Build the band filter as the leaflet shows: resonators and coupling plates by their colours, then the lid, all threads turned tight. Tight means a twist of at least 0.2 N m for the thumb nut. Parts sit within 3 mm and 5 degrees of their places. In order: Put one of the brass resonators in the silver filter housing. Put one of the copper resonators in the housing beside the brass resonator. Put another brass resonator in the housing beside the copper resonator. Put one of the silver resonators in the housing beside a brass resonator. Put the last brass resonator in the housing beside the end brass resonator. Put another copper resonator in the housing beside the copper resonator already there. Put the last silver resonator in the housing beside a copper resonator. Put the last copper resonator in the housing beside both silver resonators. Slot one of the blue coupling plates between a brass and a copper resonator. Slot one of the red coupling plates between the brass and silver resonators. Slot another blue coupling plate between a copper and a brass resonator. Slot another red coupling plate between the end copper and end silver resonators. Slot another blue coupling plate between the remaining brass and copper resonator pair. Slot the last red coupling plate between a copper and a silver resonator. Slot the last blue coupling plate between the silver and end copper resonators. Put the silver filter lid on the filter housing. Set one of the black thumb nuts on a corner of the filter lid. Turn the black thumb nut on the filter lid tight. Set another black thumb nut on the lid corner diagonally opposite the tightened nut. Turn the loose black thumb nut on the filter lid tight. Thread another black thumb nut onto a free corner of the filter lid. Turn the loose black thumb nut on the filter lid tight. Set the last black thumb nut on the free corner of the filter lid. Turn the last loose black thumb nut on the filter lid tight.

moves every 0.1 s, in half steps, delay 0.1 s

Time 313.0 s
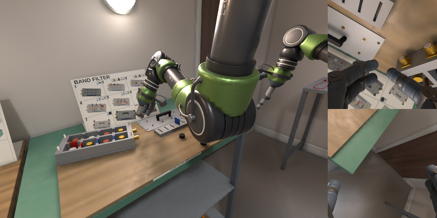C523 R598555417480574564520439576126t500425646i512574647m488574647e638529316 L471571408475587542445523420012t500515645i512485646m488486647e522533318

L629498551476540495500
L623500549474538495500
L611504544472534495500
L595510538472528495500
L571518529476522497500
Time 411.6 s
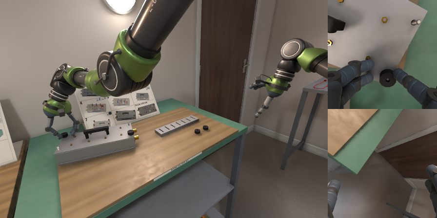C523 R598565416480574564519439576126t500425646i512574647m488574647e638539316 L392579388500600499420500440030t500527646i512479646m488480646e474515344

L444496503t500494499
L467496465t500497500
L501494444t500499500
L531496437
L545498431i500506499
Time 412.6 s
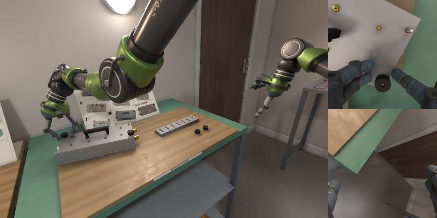C523 R598565416480574564519439576126t500425646i512574647m488574647e638539316 L393579384500600500419500441026t500522645i512480646m488478647e475518341

L453496553
L446496521
L464496483
L491496454
L521496442
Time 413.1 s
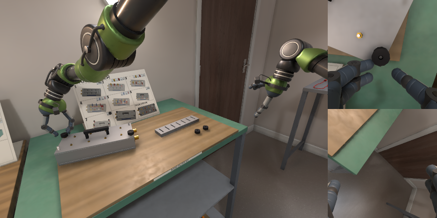C523 R598565417480574564519439577126t500425646i512574647m488574647e638539316 L384579391500600499419500441027t500523645i512478646m488479647e464500351

L541498433i500502500
L553498443i500507499
L557496475i500509499
L546500509i500504499
L513498546i500501500m500505499
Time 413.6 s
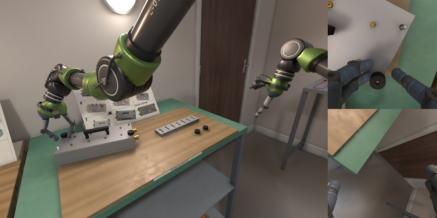C523 R598565417480574564519439576126t500425646i512574647m488574647e638539315 L392579383500600500419500441028t500523645i512479647m488476647e474517341

L479500568i500499500m500502500
L457498565
L447496537
L454496497t500496499m500499500
L479496462t500499500
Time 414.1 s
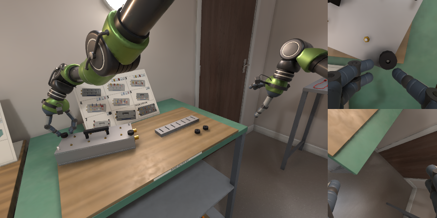C523 R598565417480574564519439577126t500425646i512574647m488574647e638539316 L386580393500600499419500441027t500523646i512479647m488479647e467504350

L511494444
L535496437
L545498439i500505499
L531500475i500509498
L514504514m500504499
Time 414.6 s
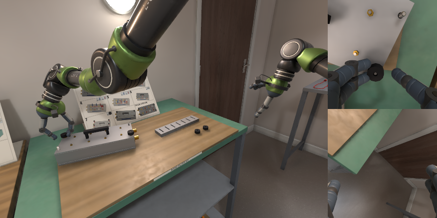C523 R598565417480574564520439576126t500425646i512574647m488574647e638539315 L388579385500600500419500441031t500523646i512476647m488473648e471513344

L503504528i500502500m500508498
Li500499500m500507498
L502500512m500503499
hold
Lm500499501
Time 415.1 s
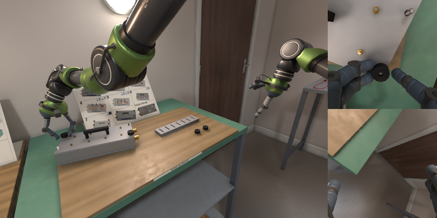C523 R598565417480574564519439577126t500425646i512574647m488574647e638539316 L389580387500600500419500441026t500523646i512479646m488480646e471511345

hold
hold
hold
hold
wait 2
L500498500
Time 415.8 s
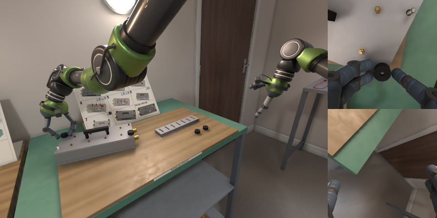C523 R598565417480574564519439576126t500425646i512574647m488574647e638539316 L389580388500600500419500441027t500523646i512478646m488479647e471511345

hold
hold
hold
hold
L504496496
L504494494
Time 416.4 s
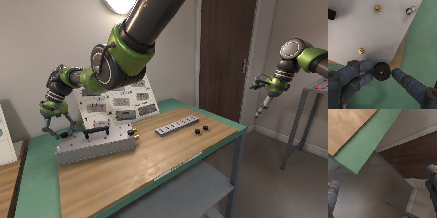C523 R598565417480574564519439576126t500425646i512574647m488574647e638539316 L389580388500600500419500441027t500523646i512478646m488479647e470511346

hold
hold
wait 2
Lt500495500i500504500m500505500
hold
Lt500495500i500504500m500506500
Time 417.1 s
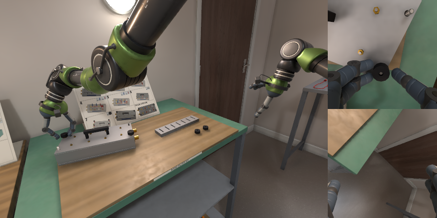C523 R598565417480574564519439576126t500425646i512574647m488574647e638539316 L389580387500600500419500441026t500522646i512479646m488479647e471511345

Lt500495500i500505500m500506500
Lt500498499i500501500m500501499
Lt500488495i500508497m500509496
Lt500477489i500517493m500517492
Lt500471483i500523489m500523489
L504496500502502502500t500472485
